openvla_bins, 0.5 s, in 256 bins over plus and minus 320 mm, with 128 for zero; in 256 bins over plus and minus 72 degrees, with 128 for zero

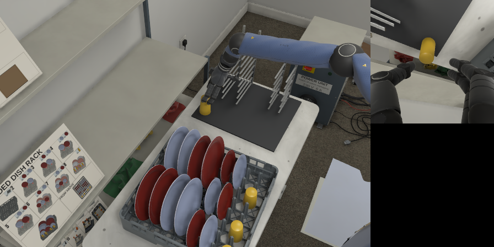R 110 -147 1883, -34 57 75, -17 74 -65, 79, tips 0 -52 177, 15 50 178, -15 50 178. Base. Camera 2219, -1 -66 -75

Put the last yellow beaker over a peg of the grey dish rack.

124 122 134 127 128 129 134 128 128 128 128 128 128 128 128 128 128 128 128
